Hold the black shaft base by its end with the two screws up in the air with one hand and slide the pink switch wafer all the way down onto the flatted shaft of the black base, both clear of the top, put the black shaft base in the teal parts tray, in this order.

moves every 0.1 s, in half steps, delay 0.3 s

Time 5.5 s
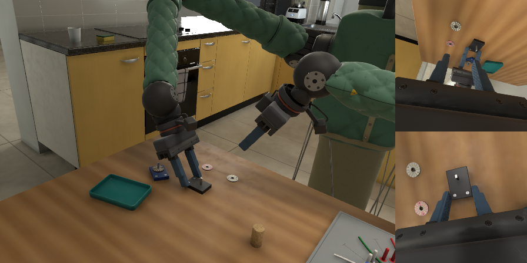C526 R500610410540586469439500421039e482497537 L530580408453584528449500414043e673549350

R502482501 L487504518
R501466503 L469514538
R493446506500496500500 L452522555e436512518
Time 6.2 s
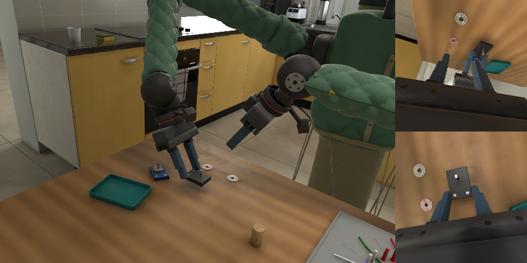C526 R498601411540587471441500419039e483495541 L521585418453584527450500414043e662550354

R434470522500476500500 L465548541
R439482518500480500500 L479542526
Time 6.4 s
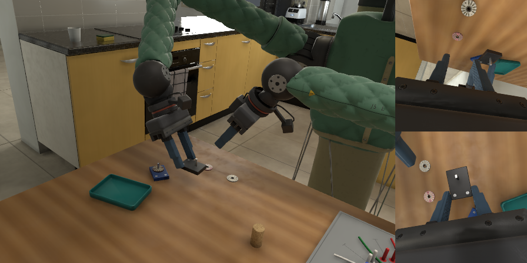C526 R493594413543587474448500414039e483494543 L515587425453584527450500413043e655550356

R448486515500484500500 L490540511
R461488513499486502500 L499534506
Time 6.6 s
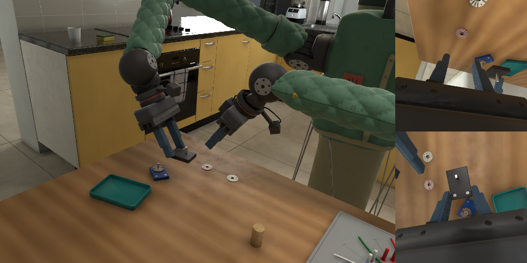C526 R486591415545587478456499410039e482497545 L511593429453584527450500414043e650553359

R471490511499490502500 L503524504
R484492506500494500500 L504512502
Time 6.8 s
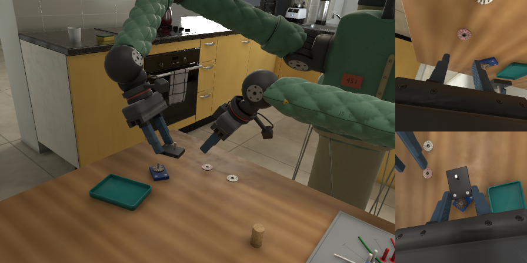C526 R481590416546587480461500408039e481498545 L509596430453584527450500413043e649554359

R496496503
hold
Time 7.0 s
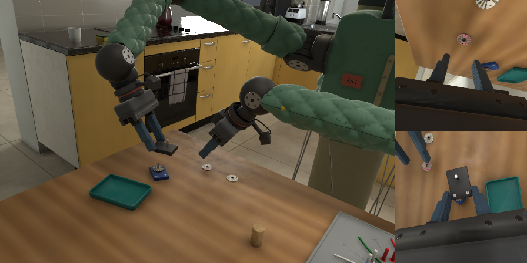C526 R476589418547587482466499406039e481499545 L509601431453584527450500414043e648558360

L502496501
hold
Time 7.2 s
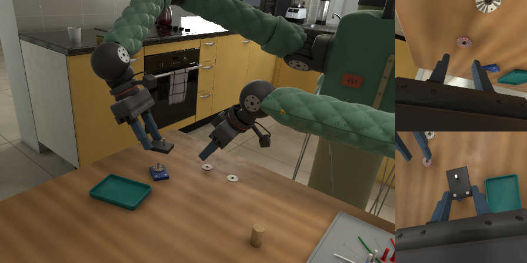C526 R475589418547587483467499406039e480500545 L509601431453584527450500414043e648558360

hold
L504494500
hold
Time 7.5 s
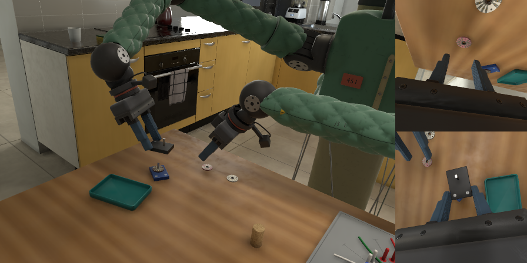C526 R475589418547587483467499406039e480500545 L509601431452584527450500413043e648558360

L504494502
hold
R504494502
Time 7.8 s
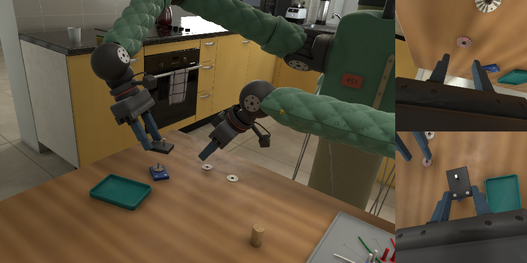C526 R475589418547587483467499406039e480500545 L509601431452584527450500413043e648558360

hold
L504502500
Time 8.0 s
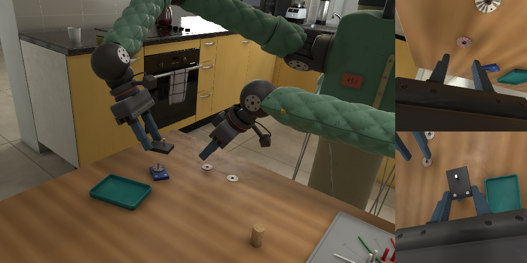C526 R475589418547587483467499406039e480500545 L509601431452584527450500413043e648558360

L504516500
L503526499
L502528501
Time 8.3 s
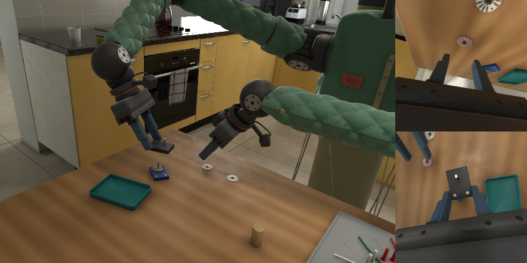C526 R475589418547587483467499406039e480500545 L509601431452584527450500413043e648558360

L502524501
L504522502
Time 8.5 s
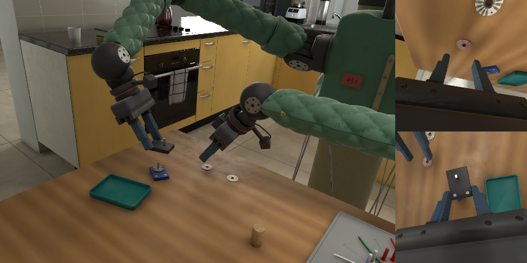C526 R475589418547587483467499406039e480500545 L509604431452584527450500413043e649560360

L502516501
L502510501
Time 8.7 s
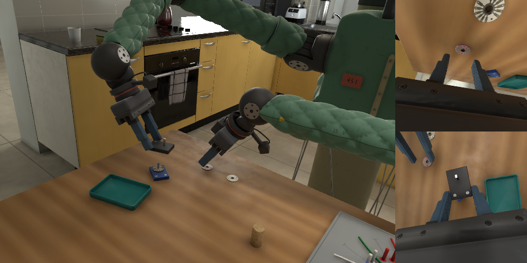C526 R475589418547587483467499406039e480500545 L509607431452584527450500414043e649562360

L502504501
L504502502
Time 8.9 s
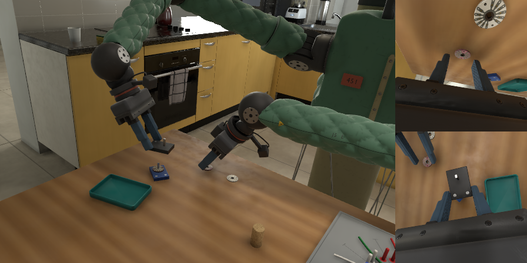C526 R475589418547587483467499406039e480500545 L509609431453584527450500413043e649563360

hold
L502498501500500500476
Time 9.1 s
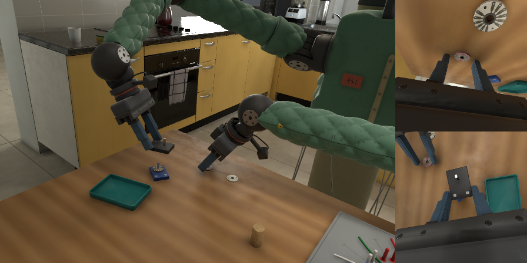C526 R475589418547587483467499406039e480500545 L509610431453584527450500413043e649564360

hold
hold
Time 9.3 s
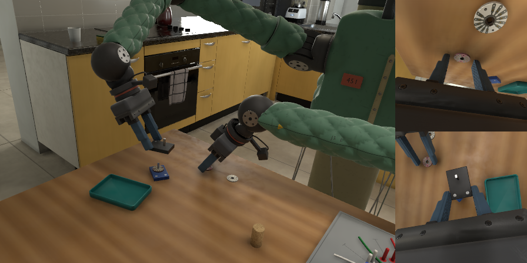C526 R475589418547587483467499406039e480500545 L509610431452584527450500413043e649564360

hold
hold
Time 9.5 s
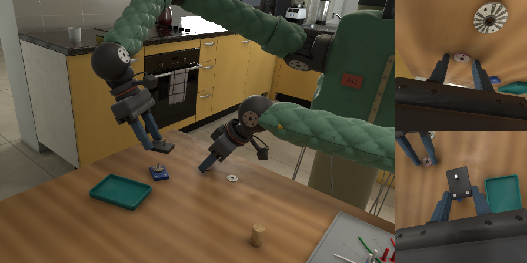C526 R475589418547587483467499406039e480500545 L509610431453584527450500414043e649564360

hold
hold
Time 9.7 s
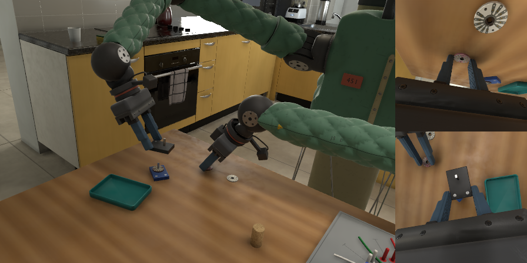C526 R475589418547587483467499406039e480500545 L509610431453584527450500414029e649564360

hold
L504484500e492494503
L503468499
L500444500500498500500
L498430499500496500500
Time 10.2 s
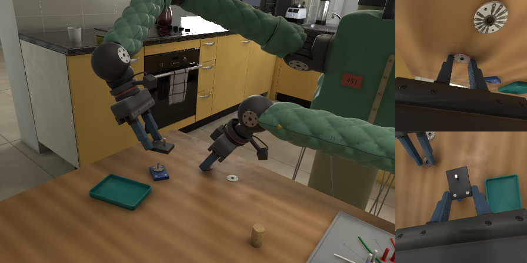C526 R475589418547587483467499406039e480500545 L509610431453584527450500413029e649563360

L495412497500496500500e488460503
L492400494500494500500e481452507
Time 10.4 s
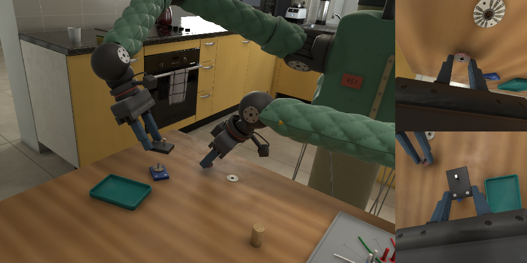C526 R475589418547587483467499406039e480500545 L509605431452584527450500413029e648560360

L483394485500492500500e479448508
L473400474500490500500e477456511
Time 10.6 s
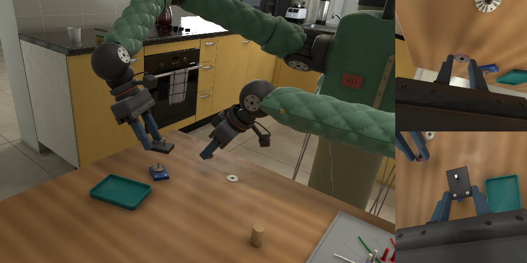C526 R475589418547587483467499406039e481500545 L508597430452584526452500412029e648555360

L456426457500488500500e470470517
R503496499 L441448443499488502500e458482522
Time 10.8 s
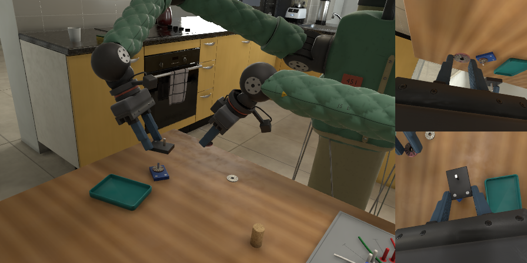C526 R475589418547587483467499406039e481500545 L507588430452584525454500411029e647552360

L436478443499488502500e456500523
L434484449499488502500e454500527
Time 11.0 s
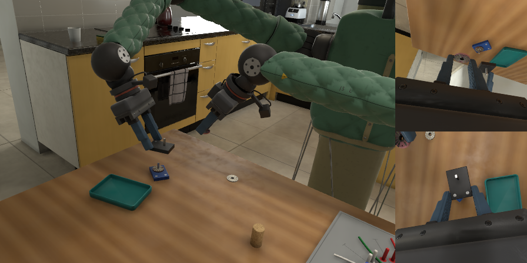C526 R475589418547587483467499406039e480499545 L502577425451584523458500409029e644544361

L439500474499490502500
L446510492
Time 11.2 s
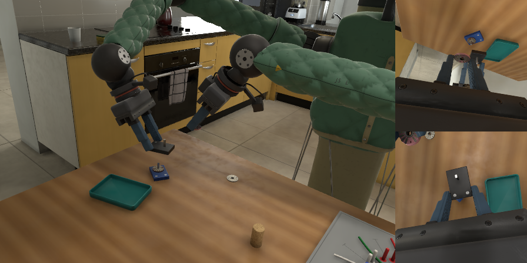C526 R475590418547587483467499406039e481501545 L497575420450584521460500408029e642544362

L455508505499496502500
L470516508
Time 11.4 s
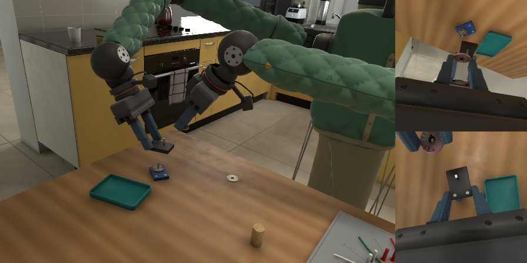C526 R476590418547587483467500406039e481501545 L488575415449584519465500406029e636543366

L484518506
L496512503
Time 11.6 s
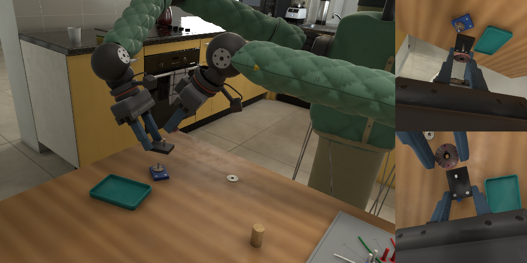C526 R475589418547587483467499406039e481500545 L483576416449584518466500406029e632543369

L501506503
hold
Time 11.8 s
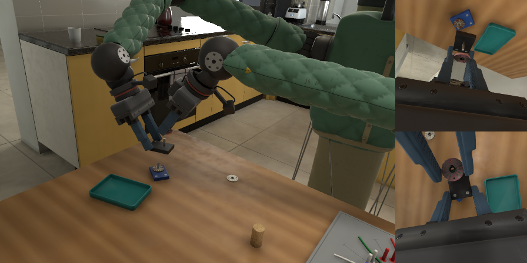C526 R475589418547587483467499406039e481500545 L481578416448584518466499406029e631544369

hold
hold
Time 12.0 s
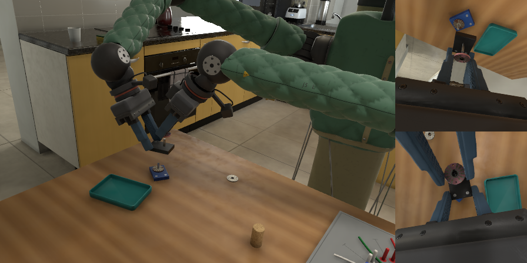C526 R475589418547587483467499406039e481500545 L480580416448584518467499406029e630545370

L504500502500498500500
L504504500
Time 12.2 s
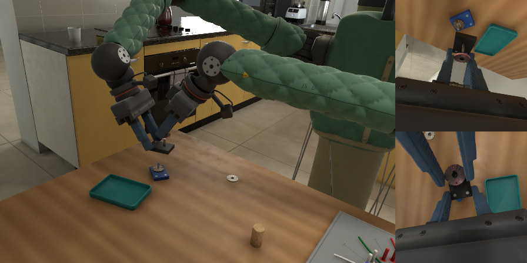C526 R475589418547587483467499406039e481500545 L480580416448584518466499406029e630545370

L504506500
L504506500
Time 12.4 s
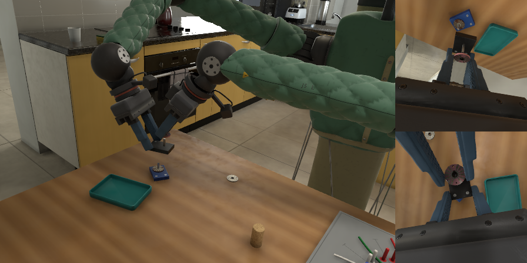C526 R475589418547587483467499406039e481500545 L480580416448584518467499406029e630545370

L504504502
L504502502
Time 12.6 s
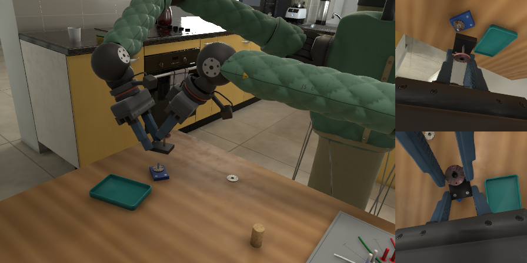C526 R475589418547587483467499406039e481500545 L480581416448584518467500406029e630546370

L504500502
hold
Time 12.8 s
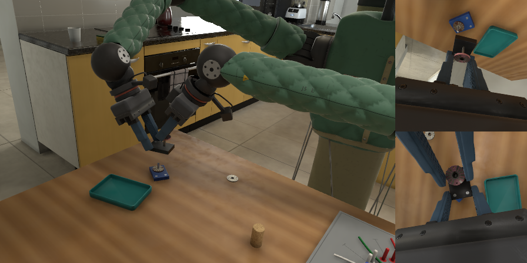C526 R475589418547587483467499406039e481500545 L481582416448584518467500406029e630546370

L502498501
L502498501
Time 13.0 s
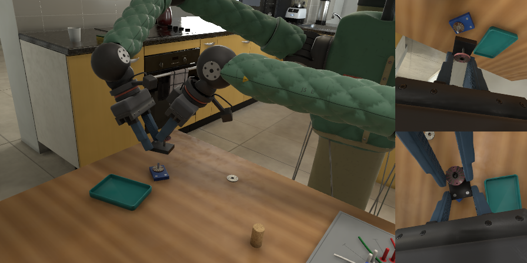C526 R475589418547587483467499406039e481500545 L481582416448584518467499406029e630547370

L502498501
hold
L503498499
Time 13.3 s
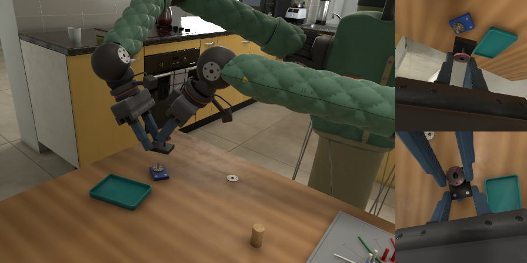C526 R475590418547587483467499406039e481500545 L480582416448584518467499406029e630547370

L504498500
hold
L504496502
hold
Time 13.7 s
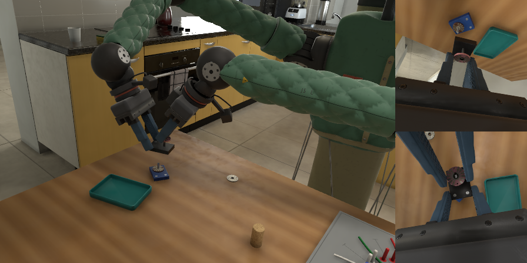C526 R475589418547587483467499406039e481500545 L480583416448584518467499406029e630547370

hold
L504498502499500502500
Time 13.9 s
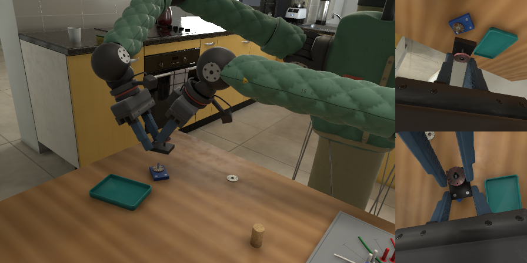C526 R475589418547587483467499406039e481500545 L480583416448584518467499406029e630547370

L504502502
L504506502
L502508501
L502510501
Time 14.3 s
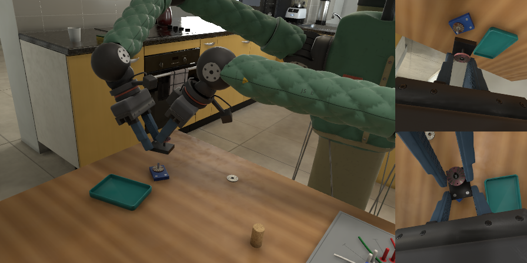C526 R475589418547587483467499406039e481500545 L480583416447583517467499405029e630547370

L502510501499500502500
L504508500
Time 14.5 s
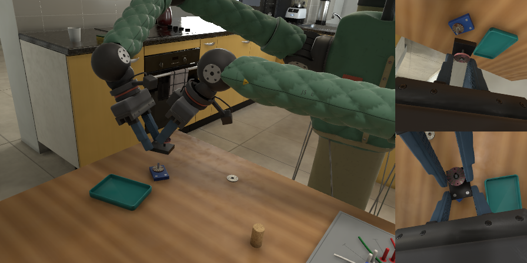C526 R476589418547587483467499406039e481500545 L481584416447583517467499405029e630548370

L504504500
L502502501
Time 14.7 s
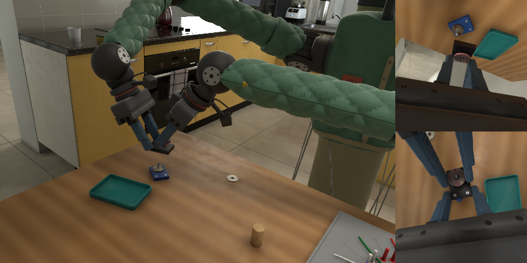C526 R475589418547587483467499406039e481500545 L480585416447583517467499406029e630549370

L502502501
hold
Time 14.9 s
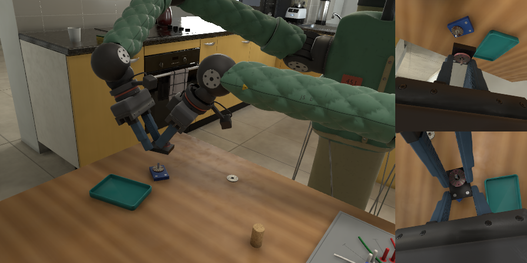C526 R475589418547587483467500406039e481500545 L480586416447583517467498406029e631549369

hold
hold
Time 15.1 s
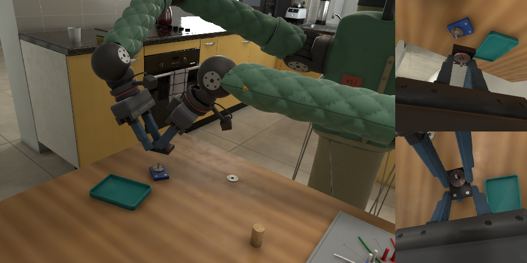C526 R475589418547587483467499406039e481500545 L480587416447583517467498406029e631550369

L504496502500500500511
hold
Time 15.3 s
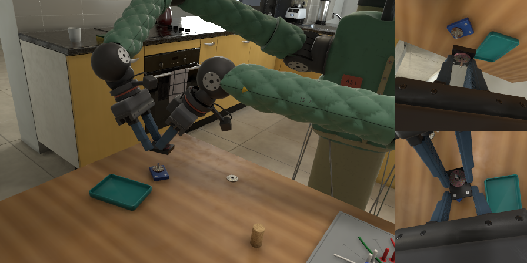C526 R475590418547587483467499406039e481500545 L480587416447583517467499406029e631550369

hold
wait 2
L503496499
